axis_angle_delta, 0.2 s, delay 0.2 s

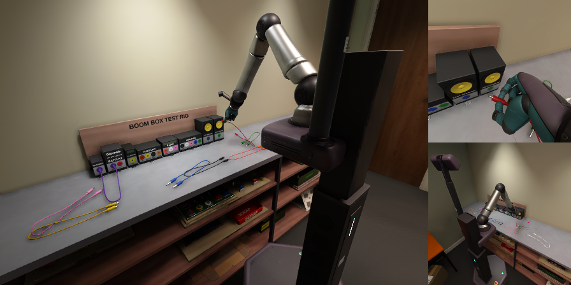R 633 -51 152, 23 35 -91, 71 -69 -8, 0, tips 18 36 105, 19 56 107, 6 45 63, -10 43 55, -22 42 51. Base. Camera -313 692 515, 76 -53 -38, -58 -81 -3

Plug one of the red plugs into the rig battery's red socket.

position: -0.7 6.6 3.5; rotation: 0.17 0.03 -0.98 10.6; thumb: 0.4 2.5 -1.8; index: 0.6 -2.4 -1.9; middle: 0.0 0.0 0.0; ring: 0.0 0.0 -0.1; little: 0.0 0.0 0.0
base: 0.0 0.0 0.0
